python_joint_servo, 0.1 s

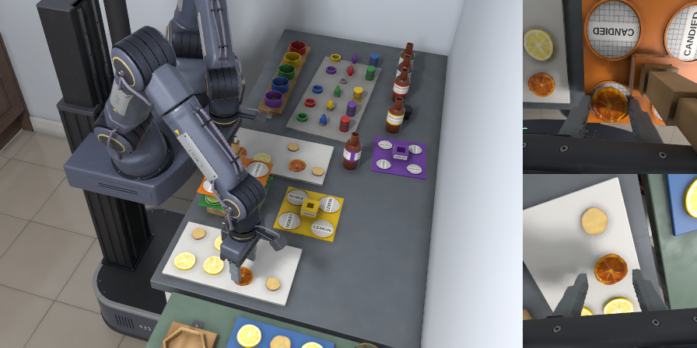R joints 7 27 -23 102 -11 45 -7, 419 -395 900, 0 0 -100, -21 -98 0, 55. L joints -62 44 -7 101 -7 52 58, 287 -130 955, 0 0 -100, -5 -100 0, 47. Torso joints 517. Camera 642 -1069 1876, -19 69 -70, 96 28 2
right.servo_j([0.119, 0.465, -0.397, 1.776, -0.195, 0.784, -0.124])
right.gripper.move(0.055)
left.servo_j([-1.087, 0.763, -0.128, 1.761, -0.125, 0.915, 1.021])
left.gripper.move(0.047)
torso.move(0.517)

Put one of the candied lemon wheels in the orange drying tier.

left.servo_j([-1.086, 0.765, -0.128, 1.767, -0.125, 0.906, 1.021])
left.gripper.move(0.054)
